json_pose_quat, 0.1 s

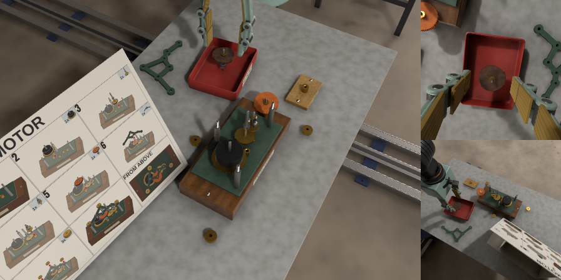R 589 189 110, 0 0 -100, 14 -99 0, 76. Camera 1309 573 834, -50 -30 -81, -51 86 0
{"arm": {"position": [0.589, 0.189, 0.110], "rotation": [0.000, 0.998, 0.069, 0.002], "gripper": 0.076}}

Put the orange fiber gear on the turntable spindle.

{"arm": {"position": [0.604, 0.215, 0.139], "rotation": [0.002, 0.998, 0.065, -0.012], "gripper": 0.072}}
